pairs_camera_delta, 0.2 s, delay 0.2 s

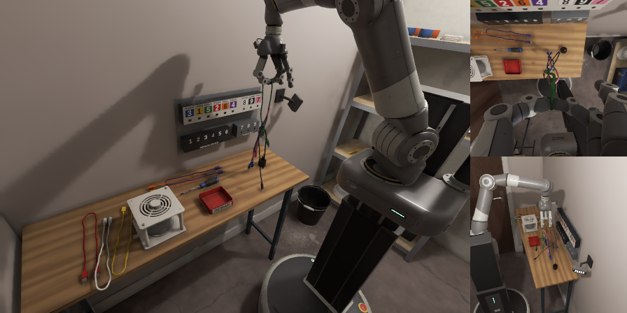R 136 -294 914, -2 85 52, 85 -26 46, 0, tips 0 -8 155, 30 94 177, 0 13 157, -30 94 177. Base. Camera 1562, 7 -83 -55

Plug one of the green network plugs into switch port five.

position x=-11 y=+0 z=-3 rotation rx=+0.1 ry=-1.7 rz=-1.1 grip=+1 thumb thumb_x=+0 thumb_y=+17 thumb_z=-11 index index_x=+0 index_y=+0 index_z=+0 middle middle_x=+0 middle_y=-29 middle_z=-18 ring ring_x=+0 ring_y=+0 ring_z=+0 | base forward=+0 left=+0 turn_left=+0.0
